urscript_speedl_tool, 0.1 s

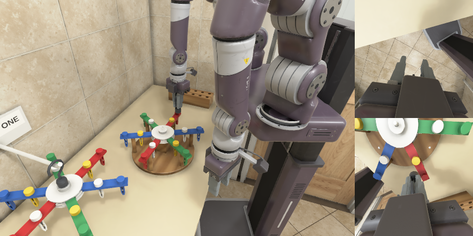R 6 476 806, 1 100 1, -77 0 64, 11. L 120 479 374, 1 100 1, 72 -1 70, 38. Base. Camera 1465, 0 56 83, 100 -1 0

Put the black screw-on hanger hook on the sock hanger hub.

speedl(in_tool([0.088, -0.010, -0.011, 0.02, -0.03, -0.80]), a=5) # right
rq_move(255) # right
speedl(in_tool([0.000, 0.000, 0.000, 0.00, 0.00, 0.00]), a=5) # left
rq_move(152) # left
set_base([0.000, 0.000, 0.00])
